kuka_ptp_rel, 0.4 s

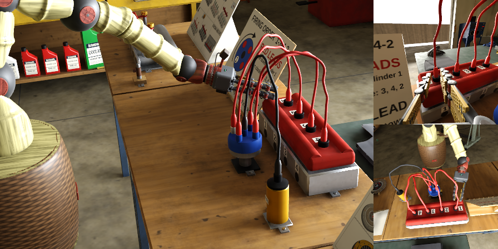R joints -21 16 87 31 -115 47 -43, 841 113 163, 89 -36 -26, -37 -93 2, 27. Torso joints 265. Camera 213 -1482 951, 19 86 -47, 97 -25 -6

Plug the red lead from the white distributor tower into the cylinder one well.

PTP_REL {A1 -4.31, A2 -16.59, A3 -3.88, A4 18.89, A5 20.02, A6 -5.59, A7 -13.98}
GRIP(66.5)
